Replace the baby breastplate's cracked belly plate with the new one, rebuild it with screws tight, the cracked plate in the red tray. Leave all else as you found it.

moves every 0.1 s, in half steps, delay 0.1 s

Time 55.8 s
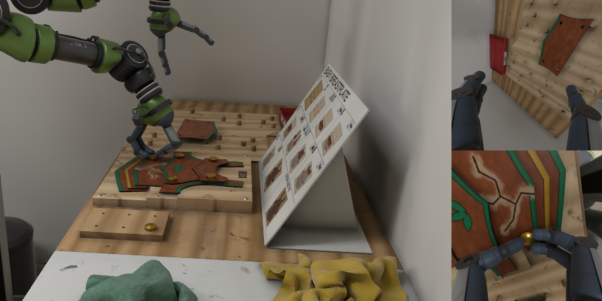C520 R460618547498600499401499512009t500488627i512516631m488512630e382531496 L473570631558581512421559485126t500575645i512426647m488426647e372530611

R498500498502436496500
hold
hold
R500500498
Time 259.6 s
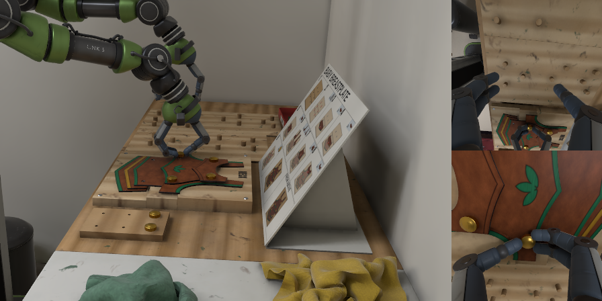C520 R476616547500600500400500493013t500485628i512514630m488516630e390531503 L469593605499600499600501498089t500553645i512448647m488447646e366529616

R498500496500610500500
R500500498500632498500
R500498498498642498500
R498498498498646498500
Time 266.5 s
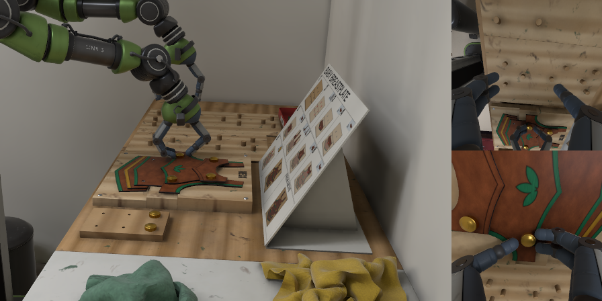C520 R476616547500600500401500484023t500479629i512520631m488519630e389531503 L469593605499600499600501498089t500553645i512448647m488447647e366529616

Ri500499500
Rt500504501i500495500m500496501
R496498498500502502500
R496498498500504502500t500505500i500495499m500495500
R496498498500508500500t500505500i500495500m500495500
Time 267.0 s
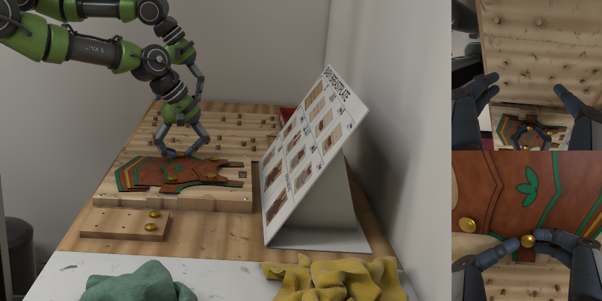C520 R476616547500600500401500484017t500482630i512516631m488517631e389531503 L469593605499600499600501498089t500553645i512448647m488447646e366529616

R498500498500518500500t500500499i500495500m500495500
R498500498500536500500t500501499i500500499m500499499
R498500498500566500500t500504497i500499498m500498498
R500500498500600500500t500507497i500498498m500497498
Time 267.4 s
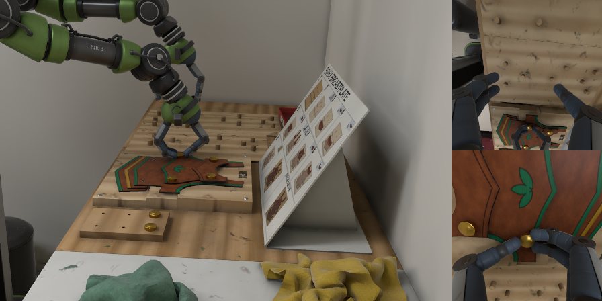C520 R476616547499600500400499497014t500483630i512514631m488515631e390531503 L469593605499600499600501498089t500553645i512448647m488447646e366529616

R500498498498626500500t500507497m500496498
R500498498498642500500i500497499
R498498498498646498500
R498498498498646498500i500496498m500495497
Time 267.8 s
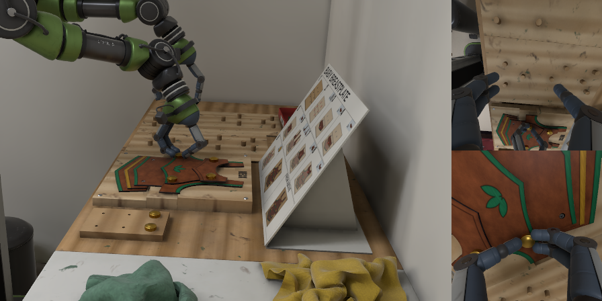C520 R476616547499600501422499563013t500485629i512514630m488515631e399530510 L469593605499600499600501498089t500553645i512448647m488447646e366529616

R498498498498646500500t500505498
R498498498500646500500
R498498500500646500500
R498498500500646502500
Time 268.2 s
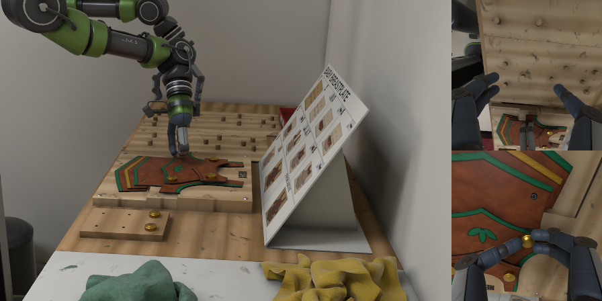C520 R476616547501600501495499600013t500485629i512515630m488516631e410528518 L469593605499600499600501498089t500553645i512448647m488447646e366529616

R498498500500646502500
R498498500500646502500
R496498500500646502500
R496498500502646502500
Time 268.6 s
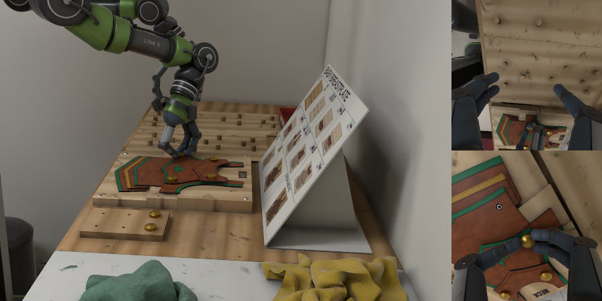C520 R475616547501600499577500563013t500485629i512515630m488516631e420525520 L469593605499600499600501498089t500553645i512448647m488447646e366529616

R498498500502646502500
R498498500502646500500
R498498500502646500500
R498498500504646500500
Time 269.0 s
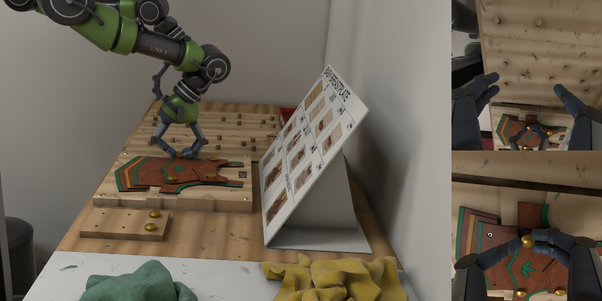C520 R475616547501600498600499496013t500485629i512515630m488515631e419526515 L469593605499600499600501498089t500553645i512448647m488447647e366529616

R498498500504648500500
R498500500504648498500
R500498502502648498500
R500498500502648498500
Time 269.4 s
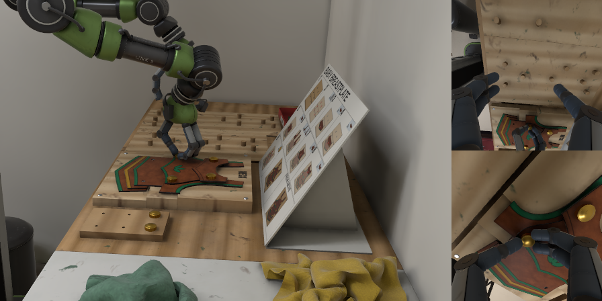C520 R475616547500600498564499423013t500485629i512515630m488515631e408529509 L469593605499600499600501498089t500553645i512448647m488447646e366529616

R500498500502648498500
R500498500504648498500
R500498500504642496500
R498500498502632496500
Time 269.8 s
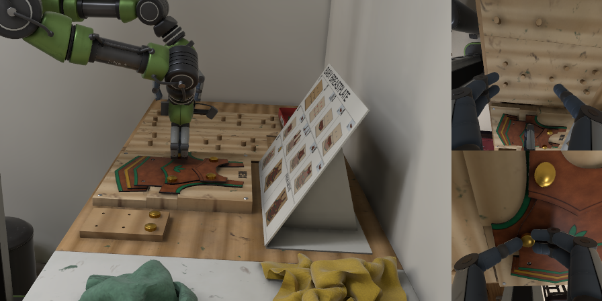C520 R476616547498600498486498401012t500485629i512514630m488515631e395531505 L469593605499600499600501498089t500553645i512448647m488447646e366529616

R498500498502616496500
R498500500502578496500
hold
R498500500502514496500
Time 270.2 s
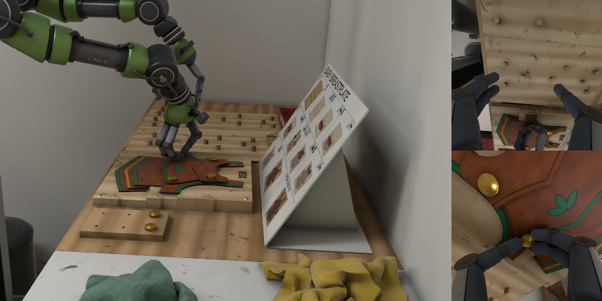C520 R476616547499600499432498427012t500485629i512514630m488515631e389531503 L469593605499600499600501498089t500553645i512448647m488447646e366529616

hold
Rt500504498m500495497
Rt500503499
Rt500502499i500498499m500498499
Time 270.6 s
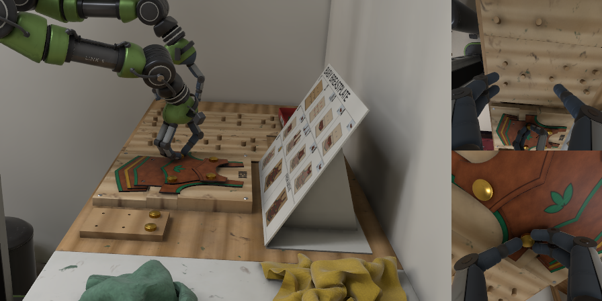C520 R476616547500600500430499429012t500485629i512514630m488515631e389531503 L469593605499600499600501498089t500553645i512448647m488447646e366529616

R498498500t500501500i500501500m500501500
R498496500500486500500t500499500i500502500m500502500
R498494500500468500500t500497500i500503500m500503500
R498494498500436500500t500496500i500504500m500504500
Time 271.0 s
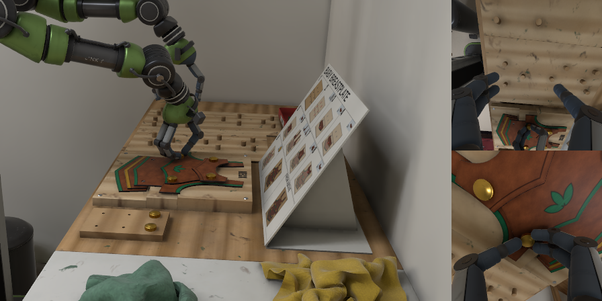C520 R476616547500600500432499426015t500484629i512515630m488516631e389531503 L469593605499600499600501498089t500553645i512448647m488447647e366529616

R498494500500402500500t500496500i500504500
R500494500502376500500
R500496502502362500500
R500496502502356500500
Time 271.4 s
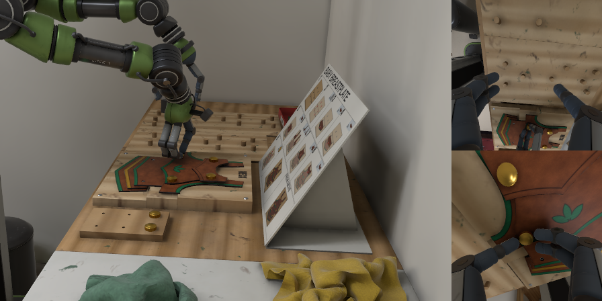C520 R475615547500600499481499402023t500480629i512519630m488519631e396531505 L469593605499600499600501498089t500553645i512448647m488447646e366529616

R500498502502354500500
R498498500500354502500
R498498500500354502500
R498498498500354502500
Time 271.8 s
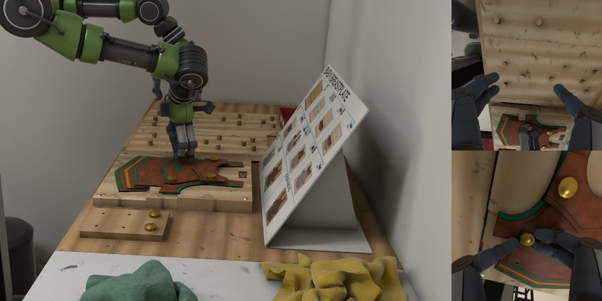C520 R475615547501600500568499427023t500479629i512520631m488520631e410529510 L469593605499600499600501498089t500553645i512448647m488447647e366529616

R498496498500354502500
R498496498498354502500
R496498498498354500500
R496498498498354500500
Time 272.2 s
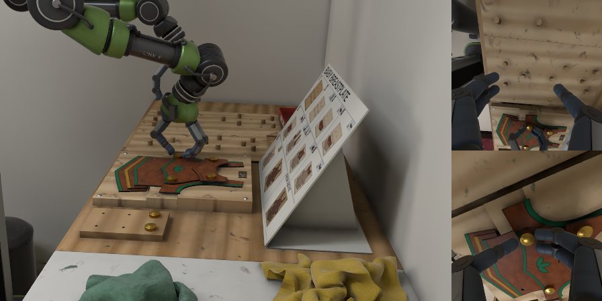C520 R475615547501600500600499492023t500479629i512520631m488520631e419526516 L469593605499600499600501498089t500553645i512448647m488447646e366529616

R498498498500354500500
R498498498498354502500
R498498500498354502500
R498498500498354500500
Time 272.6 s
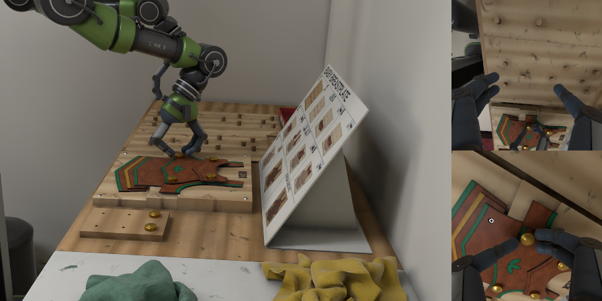C520 R476615547500600501565499576023t500479629i512520631m488520631e418525520 L469593605499600499600501498089t500553645i512448647m488447646e366529616

R498498498498354500500
R500498498500354500500
R500500496498354500500
R500500498500354498500
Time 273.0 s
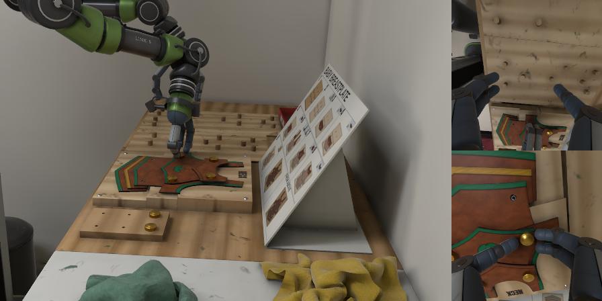C520 R476615547499600501497499600023t500479629i512520631m488520631e408528517 L469593605499600499600501498089t500553645i512448647m488447647e366529616

R498498498500354498500
R498498500500354498500
R498498500500354498500
R498500500500360498500
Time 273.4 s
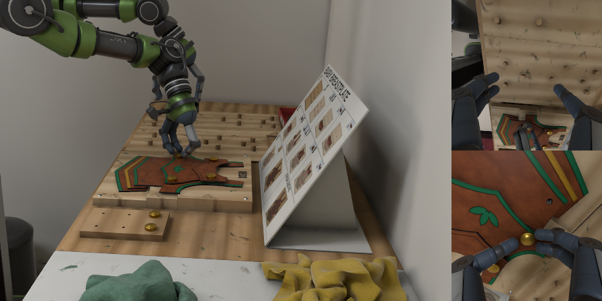C520 R476615547499600500423499564023t500479629i512520631m488520631e396531508 L469593605499600499600501498089t500553645i512448647m488447647e366529616

R498504500502370498500
R500506500502384498500
R500504500502420498500
R502502498502456496500
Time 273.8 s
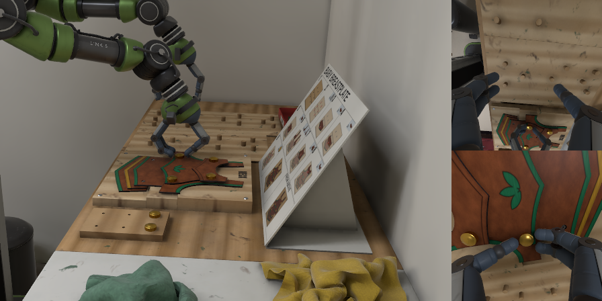C520 R476616547499600499400499496023t500479629i512520631m488520631e390531503 L469593605499600499600501498089t500553645i512448647m488447647e366529616

hold
hold
R498498500
hold
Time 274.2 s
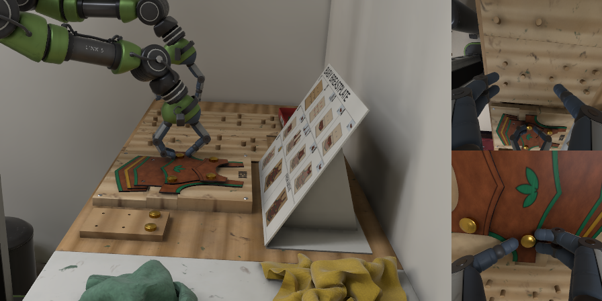C520 R476616547500600500401500484023t500479629i512520631m488520631e389531503 L469593605499600499600501498089t500553645i512448647m488447647e366529616

hold
hold
R494500500
R494500500500500502500
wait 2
R498498498
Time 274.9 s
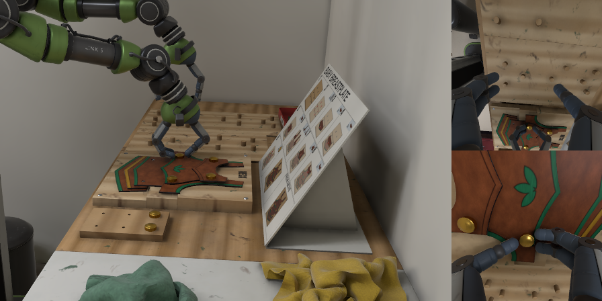C520 R476616547500600500401500484023t500479629i512520631m488520631e389531503 L469593605499600499600501498089t500553645i512448647m488447646e366529616

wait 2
R498498498500502498500t500505500i500495500m500495500
hold
R498500498500506498500t500505500i500495500m500495500
R498500500500510500500t500499500i500495500m500495500
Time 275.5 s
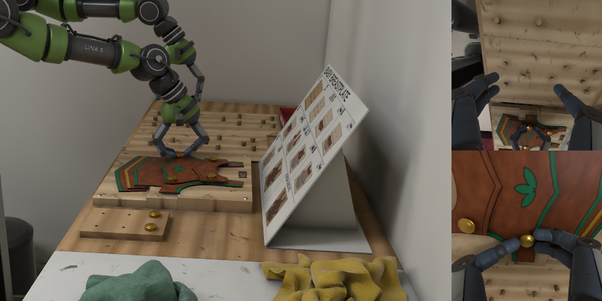C520 R476616547500600500401500484016t500483630i512516631m488516631e388531502 L469593605499600499600501498089t500553645i512448647m488447646e366529616

R498500498500526500500t500499500i500495500m500495500
R498500498500546500500i500495500m500500499
R500500498500580500500t500502499i500500499m500500499
R500500498500612500500t500505498i500500499m500498499
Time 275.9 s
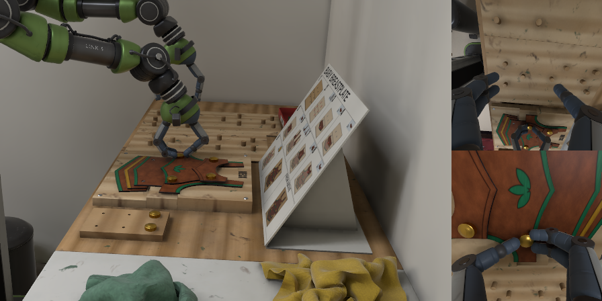C520 R475616547500600500400500502014t500481630i512512631m488514631e390531503 L469593605499600499600501498089t500553645i512448647m488447646e366529616

R500498498500634500500t500507496i500499498m500496498
R500498498498644498500t500505498m500497499
R500498498498646500500i500498499m500496498
R498498498498646500500i500497499m500495498
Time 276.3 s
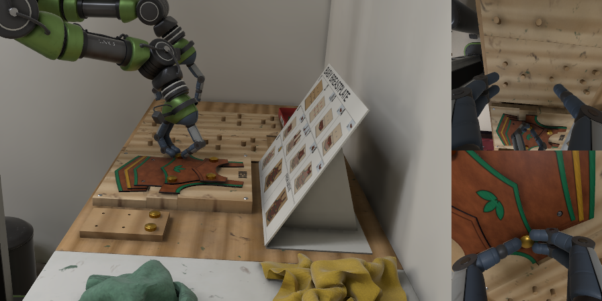C520 R475616547500600501435500576012t500485628i512513630m488515631e400530511 L469593605499600499600501498089t500553645i512448647m488447646e366529616

R498498498500646500500t500503499i500496498m500494497
R498500498498646500500m500493497
R498500498500646502500
R498500498500646502500
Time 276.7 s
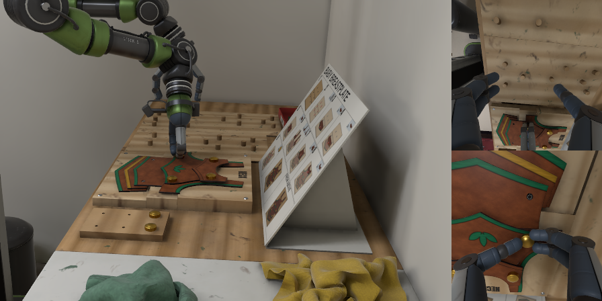C520 R475616547501600500503500600011t500485628i512512630m488515631e412527519 L469593605499600499600501498089t500553645i512448647m488447646e366529616

R498500498500646502500
R496500498500646502500
R496500496502646502500
R496500496502646502500
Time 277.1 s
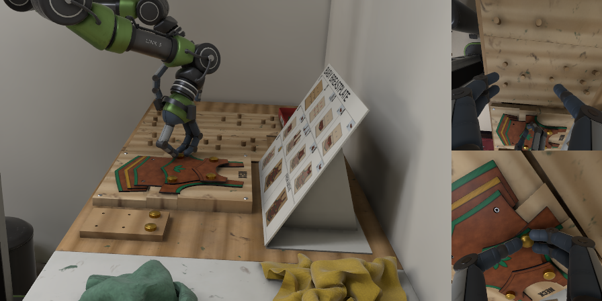C520 R475616547501600499576500565011t500485628i512512630m488515631e420525520 L469593605499600499600501498089t500553645i512448647m488447646e366529616

R496500496502646502500
R496500498502646500500
R496500498502646500500t500501500m500493496
R496500498504648500500
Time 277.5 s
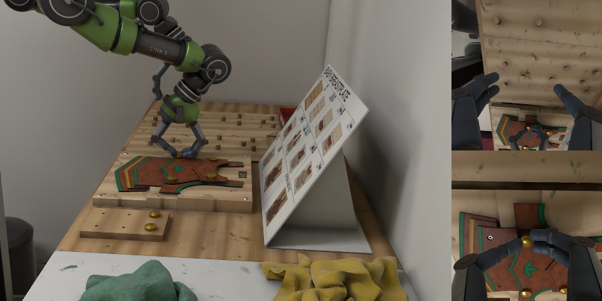C520 R476616547500600499599499488011t500485628i512512630m488515631e418526515 L469593605499600499600501498089t500553645i512448647m488447646e366529616

R496500498504648500500
R496500498504648500500
R496500500502648498500
R496500500502648498500
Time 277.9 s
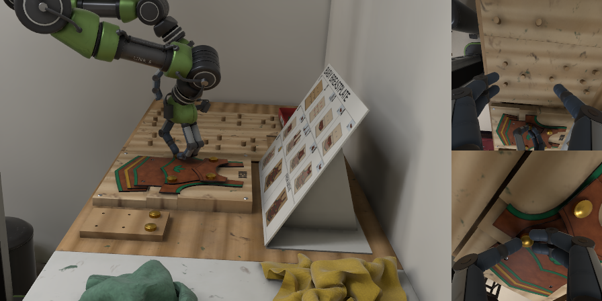C520 R476616547499600499548499413011t500485628i512512630m488514631e407529509 L469593605499600499600501498089t500553645i512448647m488447646e366529616

R496500500502648498500t500501500i500497498m500495496
R496500500502646498500
R496500500502638498500
R496502500502628496500
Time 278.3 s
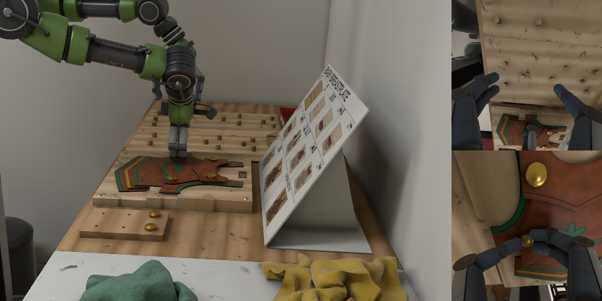C520 R476616547498600498478498403011t500484628i512512630m488514630e394531505 L469593605499600499600501498089t500553645i512448647m488447646e366529616

R498502500502602496500
R498500502502562496500
R498500502502528496500
hold
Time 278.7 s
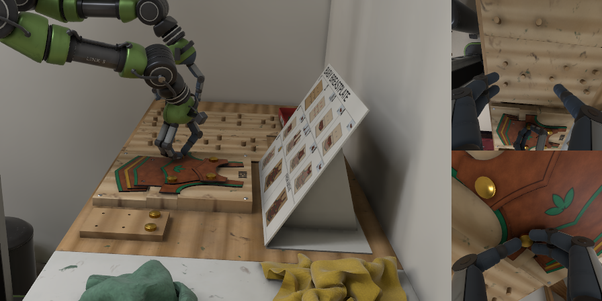C520 R475616547499600500430499428011t500484628i512512630m488513630e389531503 L469593605499600499600501498089t500553645i512448647m488447647e366529616

hold
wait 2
Rt500501501i500499499m500497499
R498498500500496500500t500501500m500499499
R498496500500480500500t500499500i500501500m500501500
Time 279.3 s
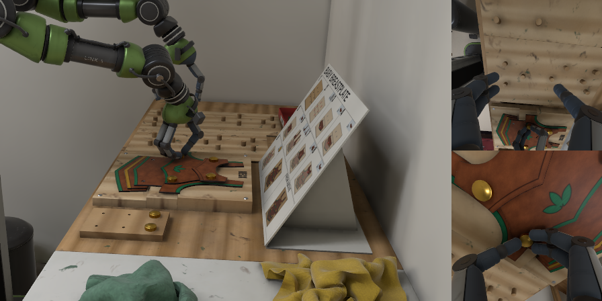C520 R476616547500600500430500429012t500484629i512512630m488514630e388531503 L469593605499600499600501498089t500553645i512448647m488447646e366529616

R498494500500456500500t500498500i500502500m500502500
R498494500500422498500t500496500i500504500m500504500
R500496502502392498500t500496500i500504500m500504500
R500496502502370500500i500505500m500504500
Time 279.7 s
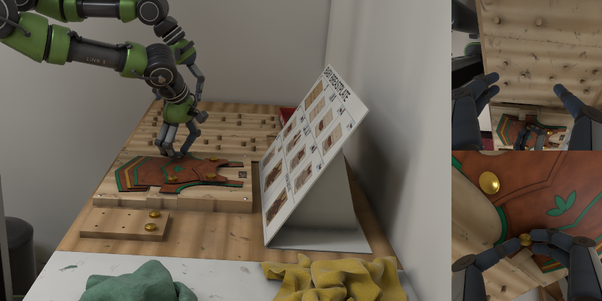C520 R475616547500600499453499412017t500481629i512514630m488516630e391531504 L469593605499600499600501498089t500553645i512448647m488447646e366529616

R500498502502358500500i500504500
R500496502502354500500t500500501m500502501
R498498500502354500500t500500501i500502501
R498498500500354502500
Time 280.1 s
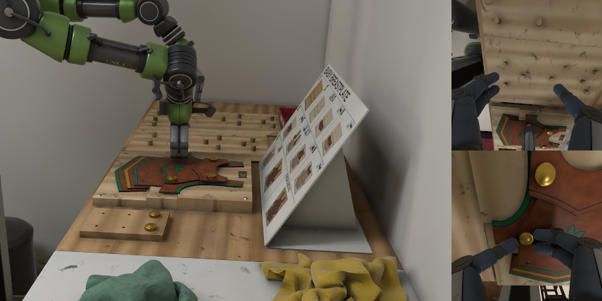C520 R475615547501600500531499405022t500479629i512519630m488519630e404530508 L469593605499600499600501498089t500553645i512448647m488447646e366529616

R496498498500354502500
R496496498498354502500
R496496498498354502500
R498498498498354502500
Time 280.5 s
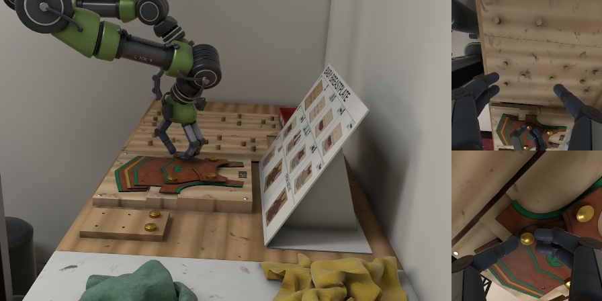C520 R475615547501600500591499459023t500479629i512519631m488519631e416527513 L469593605499600499600501498089t500553645i512448647m488447647e366529616

R498498498498354502500
R498498498500354502500
R498498498500354500500
R498498498500354500500
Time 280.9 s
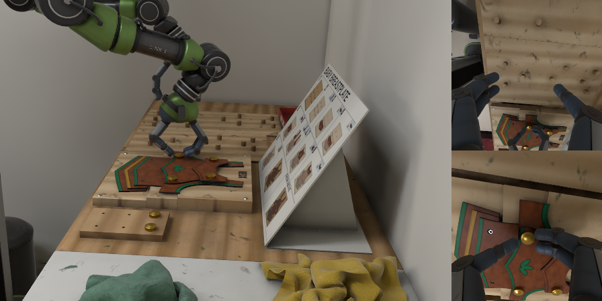C520 R475615547500600500591500541023t500479629i512519631m488519631e420525519 L469593605499600499600501498089t500553645i512448647m488447646e366529616

R498498498498354500500
R498498498498354500500
R500498498498354500500
R500498498498354500500
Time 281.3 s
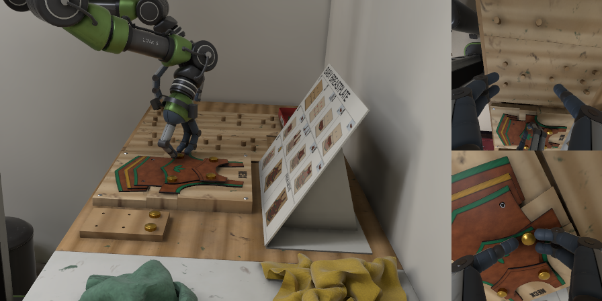C520 R475615547500600501520499598023t500479629i512519631m488519631e413527519 L469593605499600499600501498089t500553645i512448647m488447647e366529616

R500498498500354498500
R500500498500354498500
R498500498500354498500
R498500500500354498500
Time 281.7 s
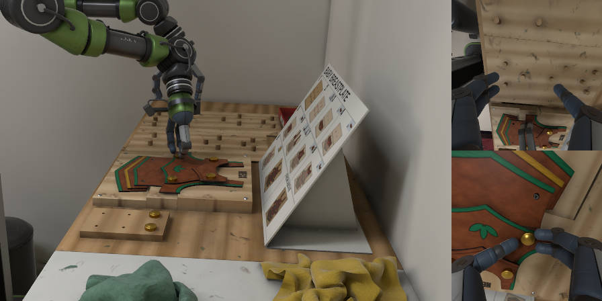C520 R476615547499600500449499586023t500479629i512519631m488519631e401530512 L469593605499600499600501498089t500553645i512448647m488447646e366529616

R498500500500356498500
R498500500502364498500
R498504500502374498500
R500504500502396498500
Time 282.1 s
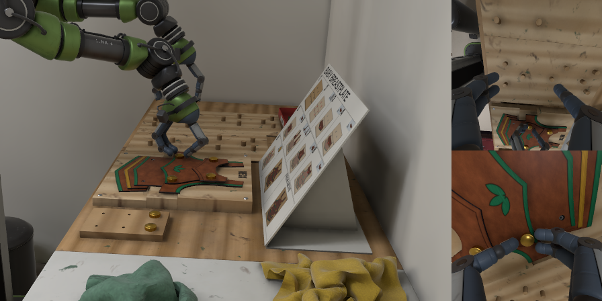C520 R475616547499600500402499521023t500479629i512519631m488519631e391531504 L469593605499600499600501498089t500553645i512448647m488447646e366529616

R502504500502434496500
hold
hold
hold
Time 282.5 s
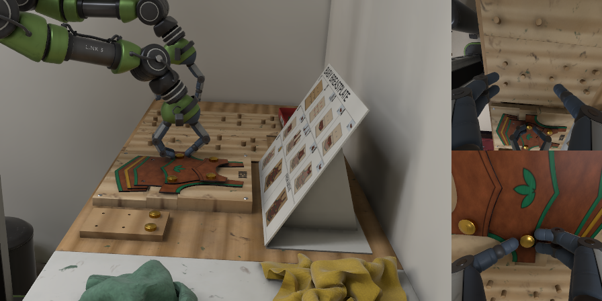C520 R476616547500600500401500484023t500479629i512519631m488519631e389531502 L469593605499600499600501498089t500553645i512448647m488447646e366529616

hold
R496498500500502502500t500502500i500497500m500497500
Rt500505500i500495500m500495500
R496498500500506502500i500495500m500495500
R498500500500510500500t500505500i500495500m500495500
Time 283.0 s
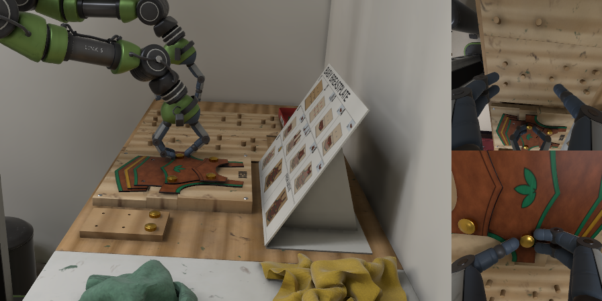C520 R476616547500600500401500484017t500482629i512516631m488516631e389531503 L469593605499600499600501498089t500553645i512448647m488447646e366529616

R498500498500526500500t500499500i500495500m500495500
R498500498500546500500t500499500i500495500m500499500
R498498498500578500500t500501499i500499499
R500498498500606500500t500508496i500498498m500497498
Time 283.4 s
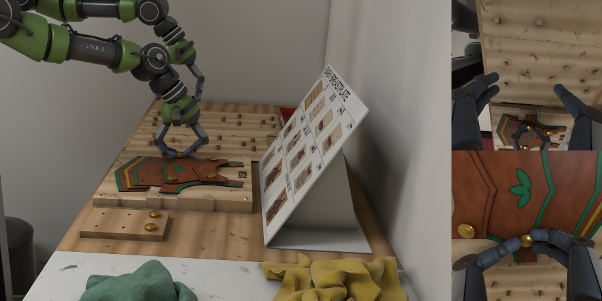C520 R475616547499600500400499502014t500482630i512512631m488514631e390531504 L469593605499600499600501498089t500553645i512448647m488447646e366529616

R500498498498624500500t500513493i500494496m500492496
R500498498498632498500
R498500500498634498500t500508496
R498500498498636498500i500493496m500491495
